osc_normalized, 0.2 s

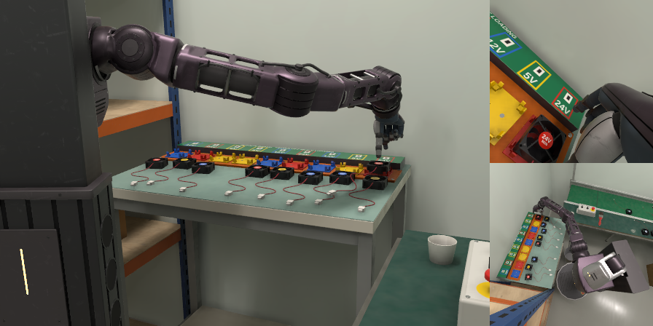R 333 -693 69, 0 0 -100, 93 -36 0, 60, tips 13 -11 103, 13 86 105, 5 37 63, -8 34 55, -18 33 50. Base. Camera -962 -442 379, 97 7 -25, 6 -100 -3

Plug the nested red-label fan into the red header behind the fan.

[-0.045, 0.028, 0.013, -0.011, -0.003, 0.059, -0.33, 0.000, 0.026, 0.004, 0.000, -0.042, 0.003, 0.000, 0.000, 0.000, 0.000, 0.000, 0.000, 0.000, 0.000, 0.000, 0.000, 0.000, 0.000]
